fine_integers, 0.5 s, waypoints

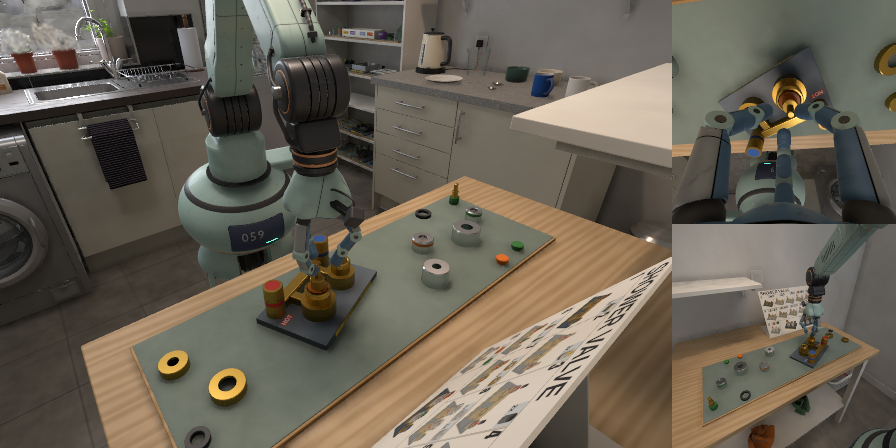R 463 -9 122, 0 0 -100, -41 -91 0, 30, tips 0 -23 146, 20 12 146, -20 11 146. Base. Camera 901 -203 469, -77 39 -51, 46 89 -2
46264,-943,12249,-30703,6634,47,2979,0,-2312,14612,1962,1159,14606,-1974,1138,14618,0,0,0

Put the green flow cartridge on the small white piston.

42260,8834,13056,-30840,6128,133,1737,0,-1593,14424,1207,706,14359,-1093,681,14368,5,4,0
